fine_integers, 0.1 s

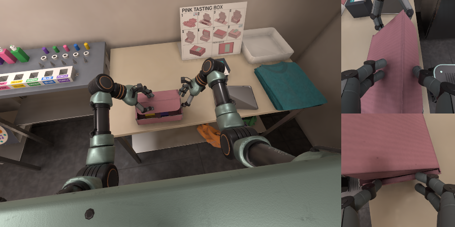R 559 -126 85, 0 49 -87, 99 -13 -7, 59, tips 0 -38 145, 12 38 146, -12 38 147. L 527 34 146, 12 -67 -73, -99 -1 -16, 47, tips 0 34 145, 12 -28 146, -12 -32 146. Base. Camera 111 -8 747, 49 -6 -87, -13 -99 0
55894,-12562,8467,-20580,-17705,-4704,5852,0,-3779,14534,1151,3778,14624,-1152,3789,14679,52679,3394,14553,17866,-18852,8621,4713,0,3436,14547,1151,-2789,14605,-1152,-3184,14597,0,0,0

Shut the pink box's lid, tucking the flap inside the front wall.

55828,-12653,6996,-20664,-17721,-4494,6433,0,-3641,14601,1151,5146,14727,-1152,3847,14681,53063,3366,13817,17884,-19001,8768,4408,0,3199,14533,1151,-2895,14606,-1151,-3131,14648,6,-15,-2
